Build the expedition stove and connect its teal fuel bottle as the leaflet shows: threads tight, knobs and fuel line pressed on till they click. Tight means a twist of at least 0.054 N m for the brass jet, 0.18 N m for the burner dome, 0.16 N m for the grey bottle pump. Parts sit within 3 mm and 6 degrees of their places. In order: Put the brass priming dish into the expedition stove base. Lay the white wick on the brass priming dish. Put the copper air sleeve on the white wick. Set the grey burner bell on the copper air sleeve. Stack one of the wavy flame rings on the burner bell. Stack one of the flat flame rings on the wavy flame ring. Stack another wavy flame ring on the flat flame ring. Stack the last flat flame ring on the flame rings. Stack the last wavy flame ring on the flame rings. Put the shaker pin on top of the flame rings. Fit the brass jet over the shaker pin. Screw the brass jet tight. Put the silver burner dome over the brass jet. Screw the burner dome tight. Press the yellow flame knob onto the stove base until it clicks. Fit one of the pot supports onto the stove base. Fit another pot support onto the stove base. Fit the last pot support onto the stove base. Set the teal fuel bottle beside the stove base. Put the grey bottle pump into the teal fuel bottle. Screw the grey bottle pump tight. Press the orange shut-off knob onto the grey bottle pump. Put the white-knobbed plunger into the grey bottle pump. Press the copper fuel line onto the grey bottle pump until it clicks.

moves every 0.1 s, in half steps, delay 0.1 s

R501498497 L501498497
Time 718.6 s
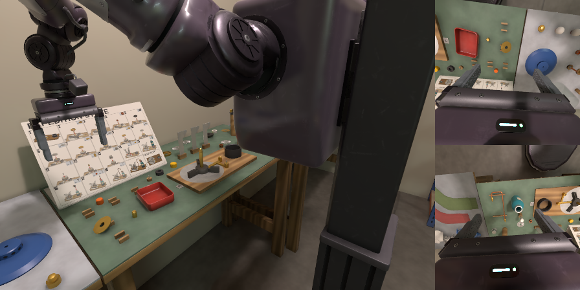C521 R572520507500600500434500425110e615444445 L415548373500600500434500425110e443457307

R501494497 L501494497
R501480497e497482503 L501482497e500482504
R501464497e497466503 L501464497e499466503
R501452497e496456501 L501452497e500458504
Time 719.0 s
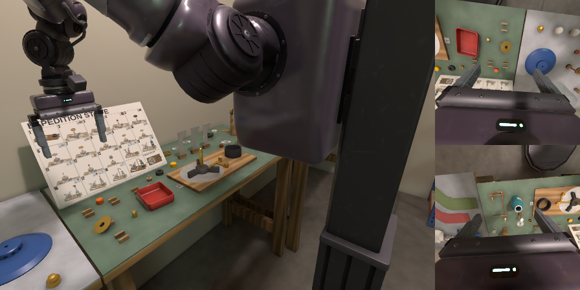C521 R572517507500600500434500425110e615442444 L415545373500600500434500425110e443455307

R501450497e494456500 L501450497e501456504
R501456497e495460504 L501458497e500458504
R501462497e498462505 L501462497e498462505
R502462499e497460503 L502462499e498462505
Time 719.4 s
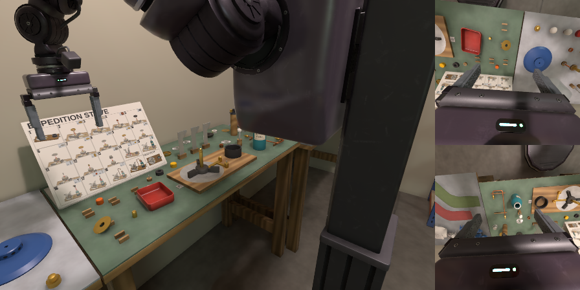C521 R572506507500600500434500425110e614433444 L415535373500600500434500425110e444446307

R502468499e500462504 L502468499e495462504
R501482497e503476507 L501482497e495474504
hold
hold
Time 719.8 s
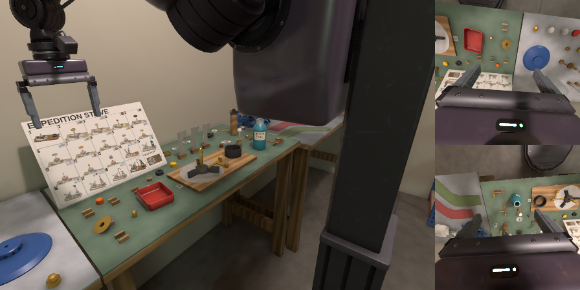C521 R572501507500600500434500425110e615426445 L415530373500600500434500425110e443438307

hold
hold
R496504491501492513460 L493504498516504498500
R491514486503484525460 L484510497531508497500
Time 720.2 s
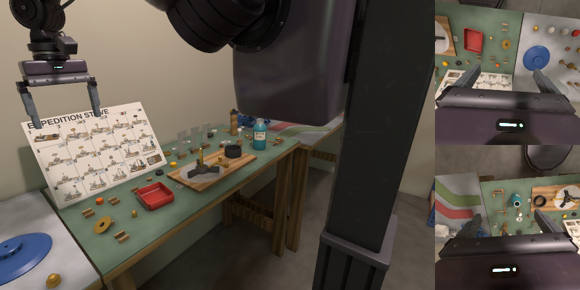C521 R571502507499600500435499424110e615426445 L414530374500600501434501425110e443438307

R482522481505482530460 L483510494536508499500
R474526482507480529500 L481508494536508499500
R463536486508480527500 L480510497536510499500
R450546491507480525462 L476512498536510499500
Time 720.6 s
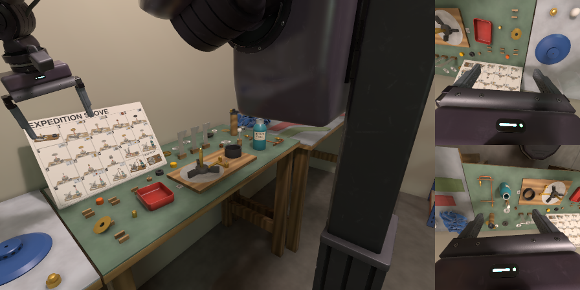C521 R567507504477597502448489415094e628436442 L410532373503596529429522433110e444451290

R437552492509480524500 L476514498536510499500
R431558492511480524500 L475512497537510501500
R426562492512480519500 L474512495535510502500
R424564492512480515500 L474514493536510504500
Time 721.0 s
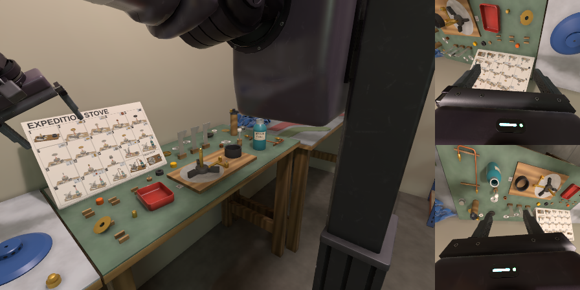C521 R552520503459591503465488407063e635449445 L404535373507584554424539448110e447474278

R424564497512482510500 L470518490534512504500e518602495
R423564499513484506500 L468522489530514506500e512544498
R426562502511484502500 L463524486521518511500
R431558505510486498500 L460528485510520515500e482420503
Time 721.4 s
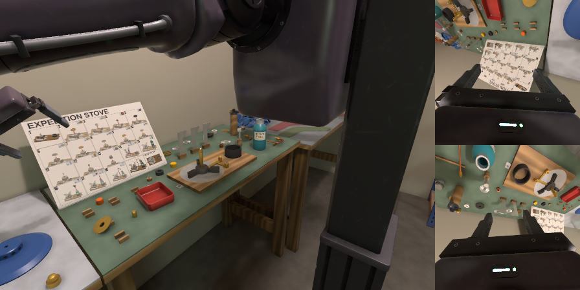C521 R534535502453588505479494402063e631458458 L397540371510569572418547467110e450495276

R438552506511488496500 L467520480497518514500e476366511
R446546505509488495500 L482514481485514512500e478376527
R450542504509488495500 L494512489481514512500e477412541
R445548506507486491500e426624547 L496510491477514513500e480430542
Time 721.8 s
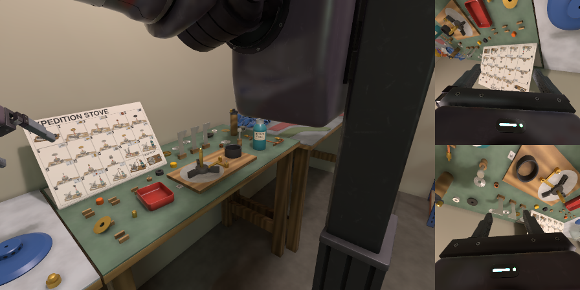C521 R520546503455589506489502401063e622476472 L390545367513573567410537477110e446473279

R433556508507484485500e398620547 L498510490473514512500
R424556509507480480500e380584543 L499506492470514511500
R425552511507478478500e376542539 L503504492470516511500
R434544512505480474500e377516532 L511500494468516512500
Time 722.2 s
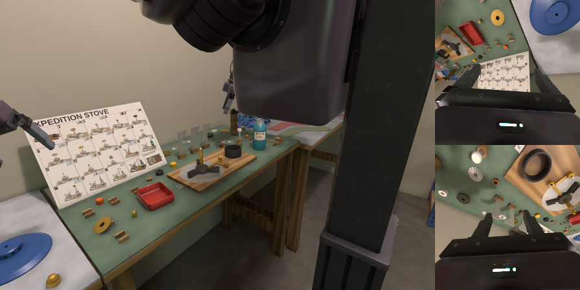C521 R504558506465594505504507400063e602499482 L389547366512587548405524481110e442459289

R447536512505480473500e379494525 L515496494468516512500
R459526509501478474500e387464519 L520490497470518511500
R468518512498480473500e394442513 L525488499470520511500
R480508514498482473500e399434504 L530484501471520513500
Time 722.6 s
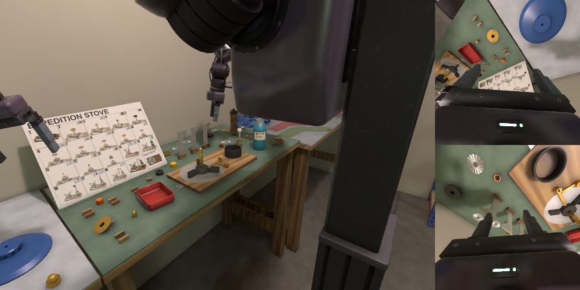C521 R492566508485599502522505403063e576498488 L392546365509596525401512490110e440447300

R490500514499482475500e404438496 L536478505473522512500
R498496511500488483500e435460492 L542472510476522511500e507462547
Re470486494 L543472512478520510500e505476535
L531482508486512508500
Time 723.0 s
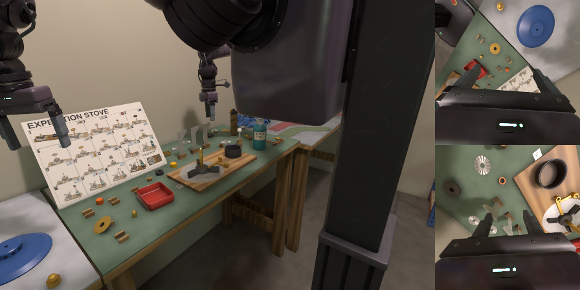C521 R489567511500600500533500405063e558485488 L400542367502600504400502506110e443437310

L513492501
L502496499500502500500
hold
hold
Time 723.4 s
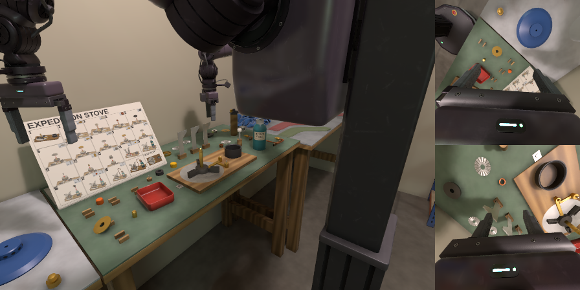C521 R490567511500600500532500405063e558485488 L402540368500600500400500510110e444436312

hold
R506498498 L506498498
R507496495
L503496497
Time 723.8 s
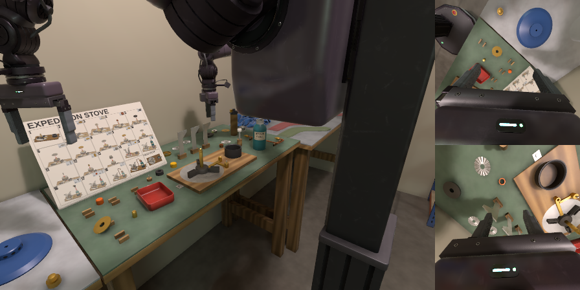C521 R490567511500600500532500405063e558485488 L402540368500600500400500510110e444436312

R502498499
hold
hold
B500499502
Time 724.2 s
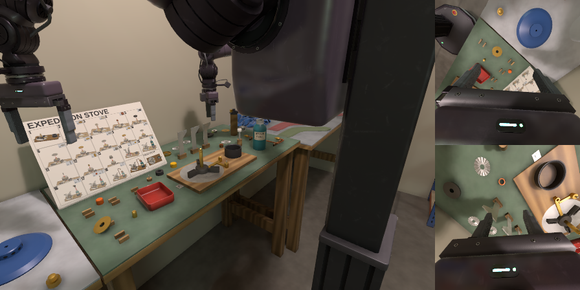C521 R490567511500600500532500405063e559485488 L402540368500600500400500510110e444436312

L504498499 B501494511
B504487525
B506479540
B508472552
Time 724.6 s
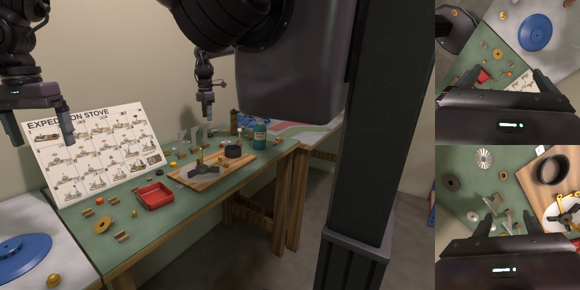C521 R484566511500600500537500407063e555485491 L404540363500600500400500504110e447436311

B509468561
B510465567
B511463570
B511463570
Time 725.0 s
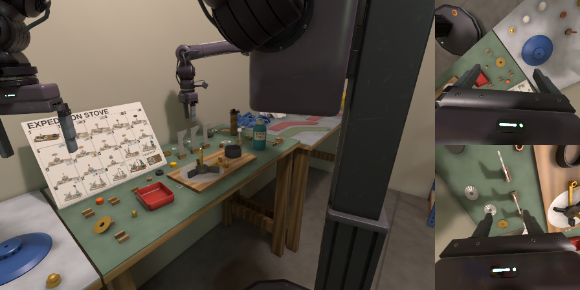C521 R462567510500600500555500416063e537485503 L412540349500600500401500485110e463435306

B511466567
B509470559
B507474549
B505480538
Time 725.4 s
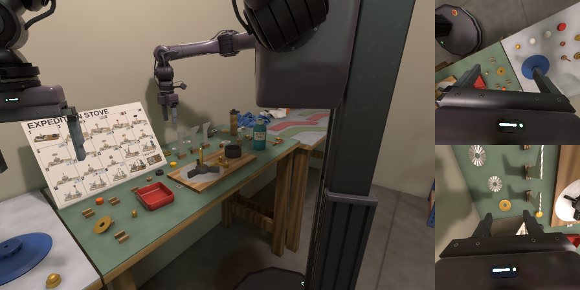C521 R440567504500600500570500429063e514485512 L423540337500600500406500466110e482436304

B504488524
B502495510
hold
hold
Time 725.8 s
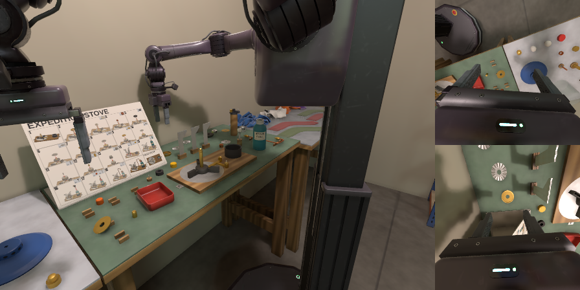C521 R434567501500600500574500433063e505485514 L427540333500600500408500460110e490436304

hold
hold
hold
R503524501e488500492
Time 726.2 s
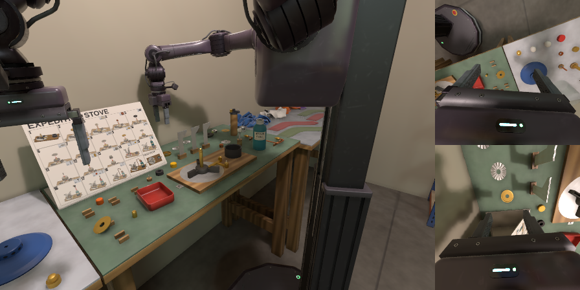C521 R434567501500600500574500433063e505485514 L427540333500600500408500460110e490436304

R502552499e487502488
R501568502e481504484
R501576502e480512480
R501582502e481530477
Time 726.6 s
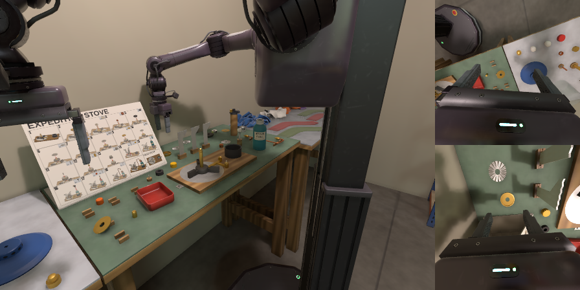C521 R434579501500600500574500433063e503485513 L427540333500600500408500460110e490436304

R503582501e480540475
R503572501
R503558501
R503542501
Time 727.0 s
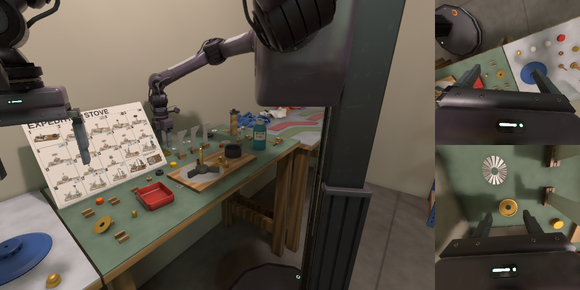C521 R433596502500600500574500433063e500492508 L427540333500600500408500460110e490436304

R502528499
R504514499
hold
hold
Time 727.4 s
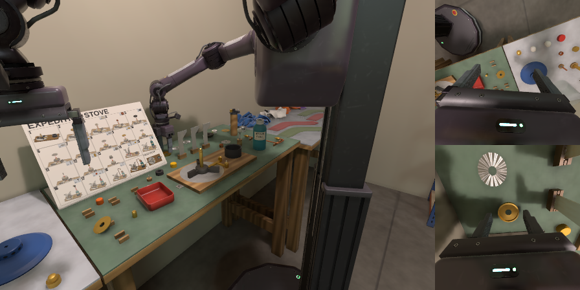C521 R433602502500600500574500433063e499496506 L427540333500600500408500460110e490436304

R503496501
hold
hold
R502498499
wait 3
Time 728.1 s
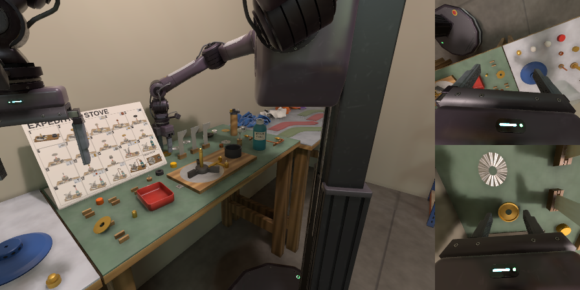C521 R433602502500600500574500433063e499496506 L427540333500600500408500460110e490436304

R504506499
R505516496
R505520496
R504516499
